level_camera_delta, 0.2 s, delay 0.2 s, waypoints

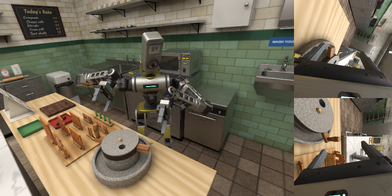R -278 344 685, -26 56 -79, -18 -83 -53, 110. L 40 423 566, -29 48 -83, -15 -88 -45, 110. Base. Camera 1482, -3 43 90, 100 8 0

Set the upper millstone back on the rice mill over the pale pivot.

R502477505500500500500 L500500500499499499500 B500500500
